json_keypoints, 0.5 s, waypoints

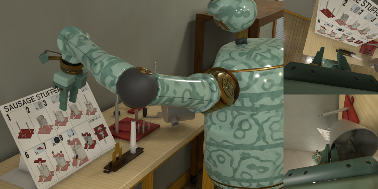R 379 -255 139, 64 77 -4, -3 -3 -100, 4. L 459 400 295, 30 -16 -94, 7 -98 19, 40. Base. Camera -365 1354 727, 49 -82 -31, -86 -51 0
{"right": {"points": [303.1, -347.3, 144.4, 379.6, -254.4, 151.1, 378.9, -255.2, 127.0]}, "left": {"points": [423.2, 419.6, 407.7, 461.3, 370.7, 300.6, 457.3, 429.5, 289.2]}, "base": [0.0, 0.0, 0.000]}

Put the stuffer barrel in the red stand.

{"right": {"points": [367.7, -254.3, 263.1, 427.7, -169.8, 201.7, 420.2, -178.7, 185.4]}, "left": {"points": [422.9, 419.9, 407.7, 461.0, 371.0, 300.7, 457.1, 429.7, 289.2]}}
